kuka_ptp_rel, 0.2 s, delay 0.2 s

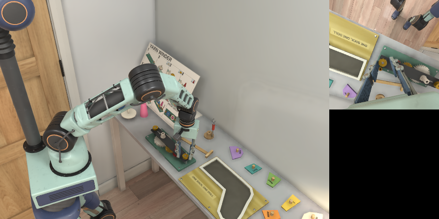R joints 30 49 42 108 132 -43 166, 501 13 71, -1 0 -100, -80 60 1, 39. Torso joints 383. Base. Camera 23 -921 1176, 29 72 -63, 93 -38 0

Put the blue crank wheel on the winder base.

PTP_REL {A1 -5.66, A2 -0.33, A3 1.75, A4 0.94, A5 -2.31, A6 -2.68, A7 -4.59}
GRIP(95.7)
